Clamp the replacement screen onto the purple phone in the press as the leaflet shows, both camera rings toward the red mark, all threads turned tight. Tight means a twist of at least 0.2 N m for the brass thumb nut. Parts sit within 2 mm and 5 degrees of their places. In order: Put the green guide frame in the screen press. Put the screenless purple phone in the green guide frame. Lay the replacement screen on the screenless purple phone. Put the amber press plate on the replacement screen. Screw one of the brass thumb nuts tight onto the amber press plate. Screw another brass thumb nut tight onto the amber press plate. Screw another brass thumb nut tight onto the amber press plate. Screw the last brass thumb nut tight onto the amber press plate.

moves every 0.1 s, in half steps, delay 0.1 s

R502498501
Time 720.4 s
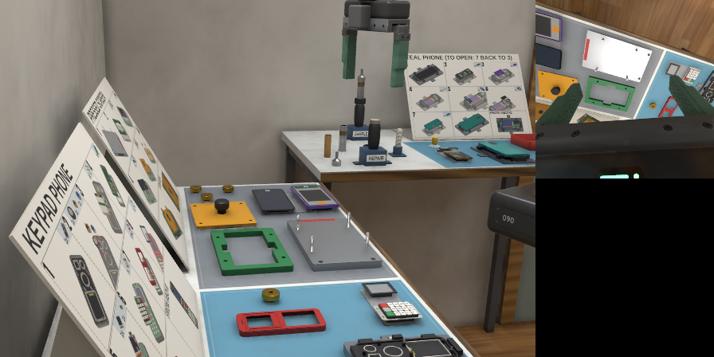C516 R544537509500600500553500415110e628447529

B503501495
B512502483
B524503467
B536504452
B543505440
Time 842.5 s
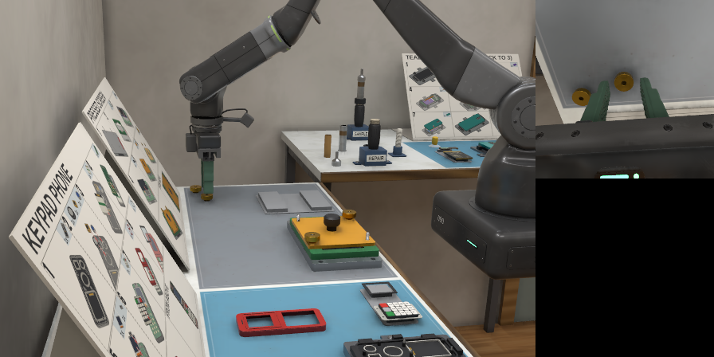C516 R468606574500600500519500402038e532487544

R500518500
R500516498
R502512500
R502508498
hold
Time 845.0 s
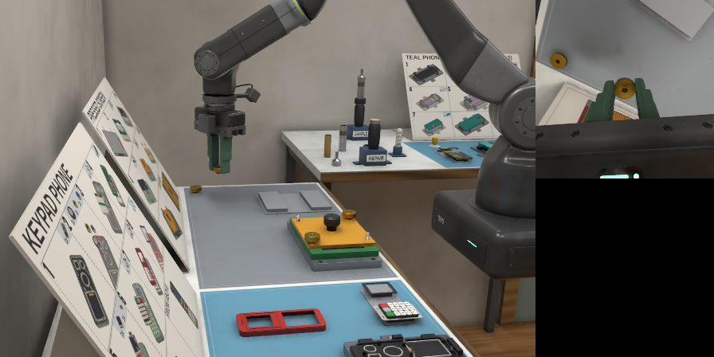C516 R479592562500600500583500444025e544472536

R555498439500400500500
R555498443500400500500
R553498443500400500500
R553498443500400500500
R553498443500400500500
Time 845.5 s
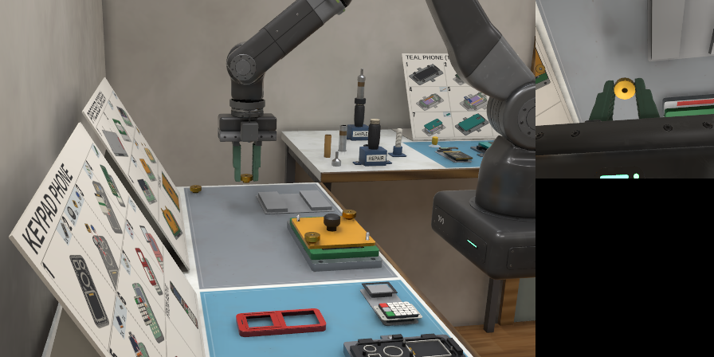C516 R493592546500600500594500535025e553464528

R555498441500400500500
R558498438500402500500
R564498433500402498500
R567502429500406498500
R560512436500424500500
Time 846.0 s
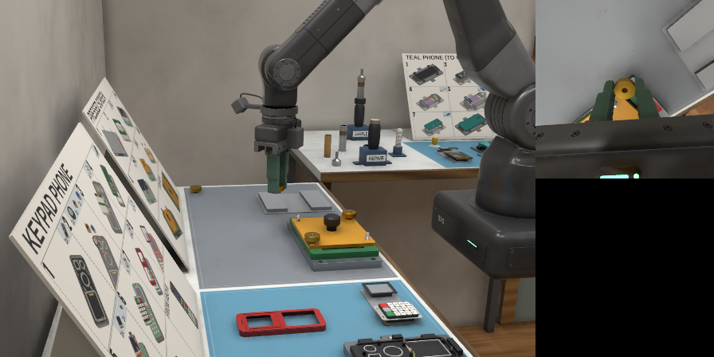C516 R509592528500600501528499596025e562458518

R548522450498446500500
R526526473498470500500
R509524491
R504512499
hold
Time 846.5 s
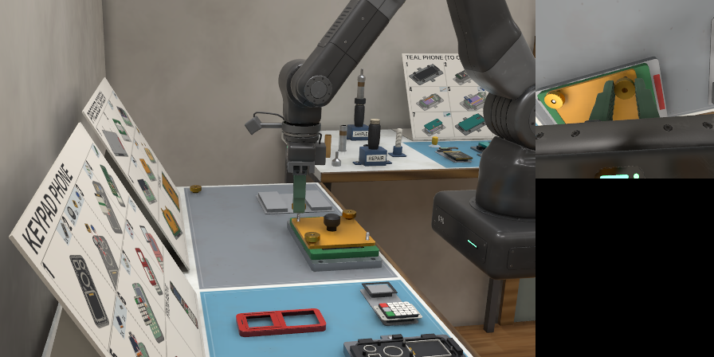C516 R516598521500600500502500600025e562459514

R502498500
hold
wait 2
R502500502
hold
hold
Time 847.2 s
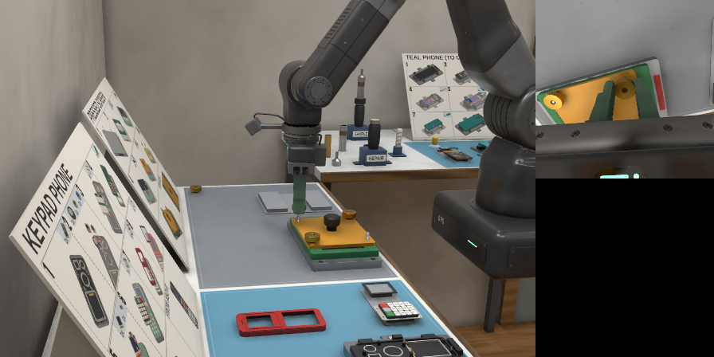C516 R516598521500600500502500600025e561459514

hold
R502502500
R502504500
R502508500
R502510500
R502512500
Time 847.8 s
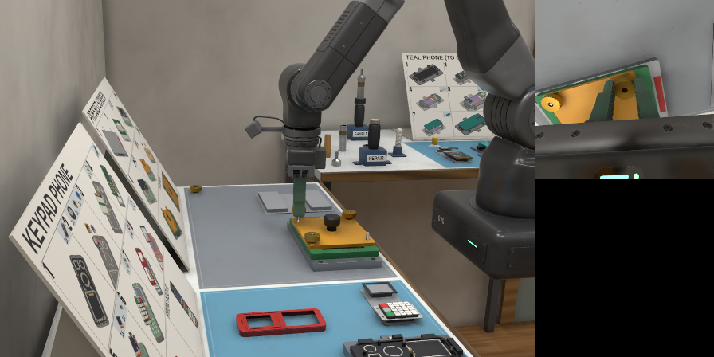C516 R516600521500600500502500600025e560460514

R502510500500508500500
R502506500500550500500
R502502500500596500500
R502502500500616500500
R502502500500618500500
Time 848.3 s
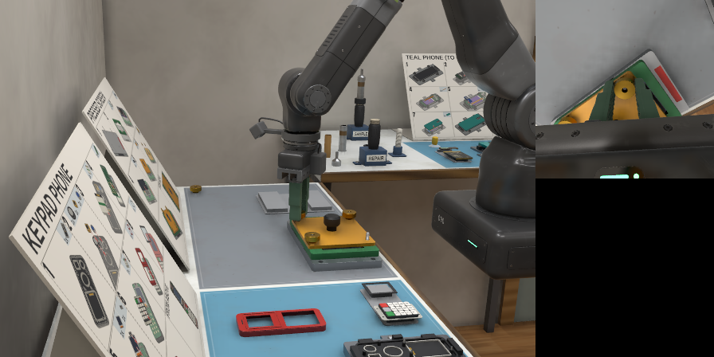C516 R516601522500600500558500582025e559461514

R502502500500618500500
R502502500500620500500
R502502500500620500500
R502502500500620500500
R502502500500620500500
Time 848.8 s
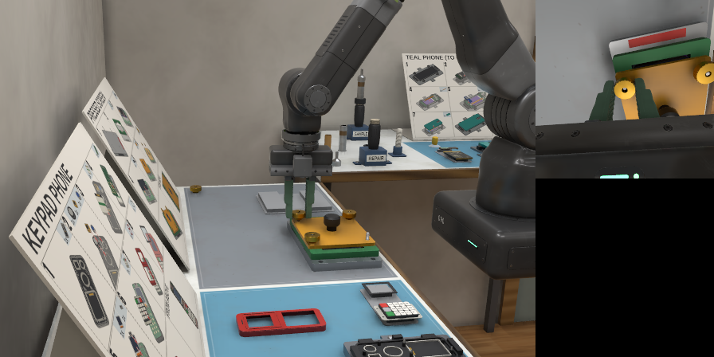C516 R516601522500600500599500484025e559461514

R502502500500620500500
R502502500500618500500
R502502500500618500500
R502502500500620500500
R502502500500620500500
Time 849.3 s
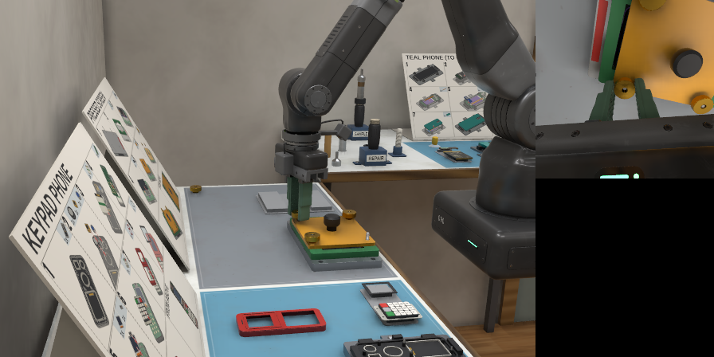C516 R516601522500600500529500404025e559461514

R502502500500620500500
R502502500500620500500
R502502500500620500500
R502502500500618500500
R502502500500618500500
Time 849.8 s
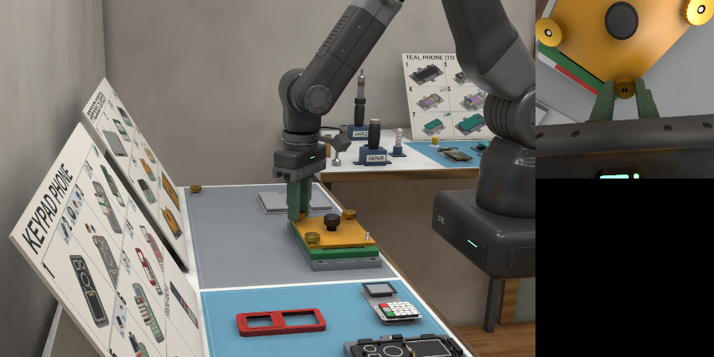C516 R516602521500600500426500432025e559461514

R502502500500620500500
R502502500500620500500
R502502500500620500500
R502502500500620500500
R502500500500620500500
